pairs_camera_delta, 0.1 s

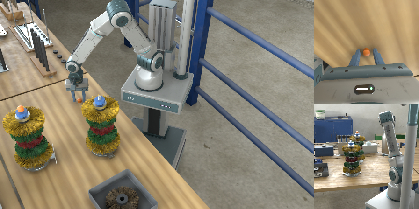R -412 -29 1734, -4 75 66, -99 5 -12, 39. Base. Camera 1944, 5 -76 -65

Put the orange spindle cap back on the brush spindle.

position x=+0 y=+0 z=+0 grip=-24 | base forward=+0 left=+0 turn_left=+0.0
